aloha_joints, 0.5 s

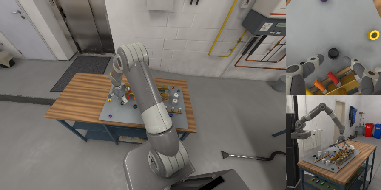R joints -4 45 5 97 -18 46 -21, 626 80 65, -2 -1 -100, 93 37 -2, 48, tips 0 -37 176, 30 124 157, 0 35 178, -30 125 157. Torso joints 837. Base. Head -22 51. Camera 11 128 861, 59 -24 -77, -38 -92 0
[-0.070, 0.793, 0.096, 1.685, -0.321, 0.797, -0.361, 0.32, 0.000, -0.037, 0.176, 0.030, 0.124, 0.157, 0.000, 0.035, 0.178, -0.030, 0.125, 0.157, 0.837, 0.000, 0.000, 0.000, -0.390, 0.886]

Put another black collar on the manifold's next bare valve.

[-0.067, 0.825, 0.094, 1.680, -0.315, 0.761, -0.351, 0.31, 0.000, -0.037, 0.176, 0.030, 0.124, 0.158, 0.000, 0.035, 0.178, -0.030, 0.124, 0.158, 0.837, 0.000, 0.000, 0.000, -0.390, 0.886]
